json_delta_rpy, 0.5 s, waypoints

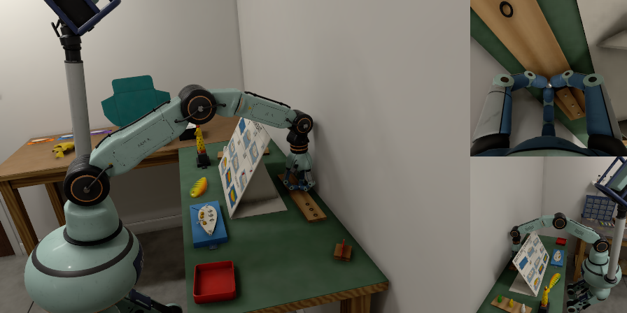R 629 69 16, 0 1 -100, -45 89 1, 8, tips 0 -11 132, 11 6 132, -10 6 132. Base. Camera 238 -937 625, 15 91 -40, 97 -21 -10

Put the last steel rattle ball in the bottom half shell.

{"arm": {"position": {"x": -16.8, "y": -22.3, "z": 35.7}, "grip": 0.00, "thumb": {"thumb_x": 0.0, "thumb_y": 2.3, "thumb_z": -1.6}, "index": {"index_x": -4.6, "index_y": -2.4, "index_z": -2.7}, "middle": {"middle_x": 4.7, "middle_y": -2.6, "middle_z": -2.6}}, "base": {"forward": -0.3, "left": 0.0, "turn_left": 0.0}}
